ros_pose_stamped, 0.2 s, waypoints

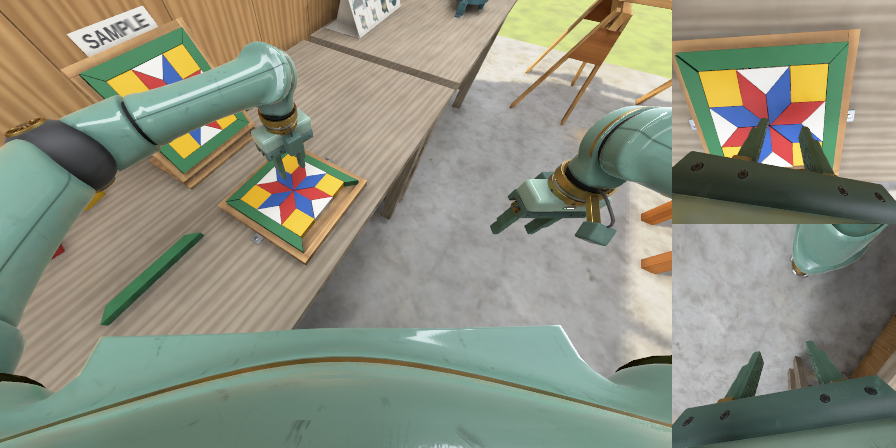R 342 -364 87, -1 0 -100, 2 100 0, 60. L 519 95 78, 1 0 -100, 63 -78 1, 43. Base. Camera 140 -2 483, 48 -1 -88, -2 -100 0
right_pose: {position: {x: 0.3416, y: -0.3636, z: 0.0874}, orientation: {x: -0.010, y: -1.000, z: 0.001, w: 0.005}}
right_gripper: {position: 0.0598}
left_pose: {position: {x: 0.5185, y: 0.0952, z: 0.0784}, orientation: {x: 0.943, y: 0.333, z: 0.004, w: 0.002}}
left_gripper: {position: 0.0434}
base: {forward: 0.0000, left: 0.0000, turn_left: 0.000}

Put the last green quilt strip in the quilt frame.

right_pose: {position: {x: 0.3414, y: -0.3635, z: 0.0876}, orientation: {x: -0.010, y: -1.000, z: 0.002, w: 0.005}}
left_pose: {position: {x: 0.4879, y: 0.1337, z: 0.0829}, orientation: {x: 0.967, y: 0.254, z: 0.001, w: -0.003}}
base: {forward: -0.0001, left: 0.0002, turn_left: 0.000}
